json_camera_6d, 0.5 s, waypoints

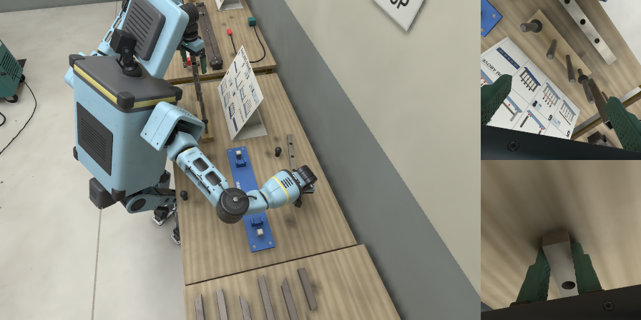R 250 149 1196, 4 40 91, -100 1 4, 26. L -197 -407 1146, 0 57 82, -75 -55 38, 110. Base. Camera 1088, 0 -57 -82
{"right": {"position": [0.250, 0.149, 1.196], "rotation": [-0.009, 0.914, -0.405, -0.999, 0.009, 0.042], "gripper": 0.026}, "left": {"position": [-0.197, -0.407, 1.146], "rotation": [-0.665, 0.612, -0.428, -0.747, -0.547, 0.378], "gripper": 0.110}, "base": [0.000, 0.000, 0.000]}

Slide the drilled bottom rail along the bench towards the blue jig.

{"right": {"position": [0.200, 0.219, 1.145], "rotation": [-0.142, 0.905, -0.400, -0.987, -0.101, 0.122], "gripper": 0.000}, "left": {"position": [-0.198, -0.407, 1.146], "rotation": [-0.665, 0.613, -0.427, -0.747, -0.547, 0.378], "gripper": 0.110}, "base": [0.000, 0.000, 0.000]}
